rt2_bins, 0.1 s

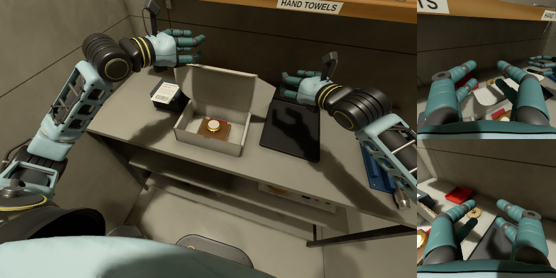R 622 -103 193, 83 44 -34, 47 -88 0, 34, tips 19 -25 131, 19 25 131, -19 25 131, -19 -25 131. L 565 188 289, 85 -49 -19, -48 -87 7, 34, tips 19 25 131, 19 -25 131, -19 -25 131, -19 25 131. Base. Head 16 54. Camera 124 20 505, 56 16 -81, 27 -96 0

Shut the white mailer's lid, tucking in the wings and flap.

0 128 128 128 128 128 128 178 128 128 128 128 128 128 128 128 128 128 128 128 135 142 123 131 131 127 178 128 128 128 128 128 128 128 128 128 128 128 128 128 128 128 128 128
